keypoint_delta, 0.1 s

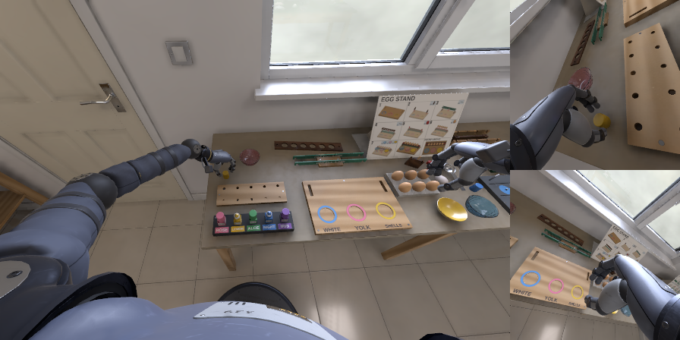R 436 363 251, 0 100 0, 16 0 99, 29, tips 15 25 124, 23 69 125, 6 69 125, -10 40 66, -22 39 59. L -135 682 512, 0 100 -1, -83 0 -55, 40, tips 15 -19 124, 24 -74 125, 6 -74 126, -10 -40 66, -22 -40 59. Base. Head 9 53. Camera 1505, 0 79 61, 100 0 0

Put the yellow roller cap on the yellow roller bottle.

R500500500501500505500500496t500500500i500500500m500500500r500500500l500500500 L500511501501500500501500500t500500500i500500500m500500500r500500499l500500499 B500500500
